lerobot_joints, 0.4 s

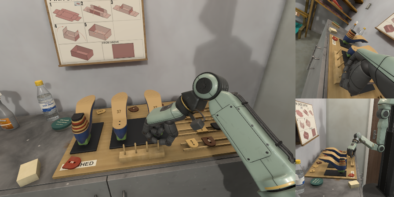R joints 4 -7 130 26 -89 -34, 474 85 64, 7 5 -100, 78 61 9, 0, tips 22 43 129, 25 65 131, 8 52 90, -14 48 80. Torso joints 623. Base. Camera 144 282 423, 80 -41 -43, -47 -88 -5
{"j1.pos": 3.6, "j2.pos": -7.2, "j3.pos": 130.0, "j4.pos": 26.4, "j5.pos": -89.0, "j6.pos": -34.0, "grip.pos": 0, "thumb_x.pos": 22.2, "thumb_y.pos": 43.3, "thumb_z.pos": 129.1, "index_x.pos": 24.7, "index_y.pos": 65.1, "index_z.pos": 131.4, "middle_x.pos": 7.9, "middle_y.pos": 51.9, "middle_z.pos": 89.8, "ring_x.pos": -13.7, "ring_y.pos": 48.5, "ring_z.pos": 79.8, "t1.pos": 622.6, "forward.pos": 0.0, "left.pos": 0.0, "turn_left.pos": 0.0}

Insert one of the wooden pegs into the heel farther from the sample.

{"j1.pos": 3.6, "j2.pos": -7.0, "j3.pos": 130.3, "j4.pos": 26.4, "j5.pos": -89.4, "j6.pos": -33.8, "grip.pos": 0, "thumb_x.pos": 23.0, "thumb_y.pos": 47.6, "thumb_z.pos": 126.8, "index_x.pos": 25.1, "index_y.pos": 60.4, "index_z.pos": 129.0, "middle_x.pos": 7.9, "middle_y.pos": 51.6, "middle_z.pos": 83.0, "ring_x.pos": -13.7, "ring_y.pos": 48.6, "ring_z.pos": 73.7, "t1.pos": 622.6, "forward.pos": 0.1, "left.pos": 0.0, "turn_left.pos": 0.0}
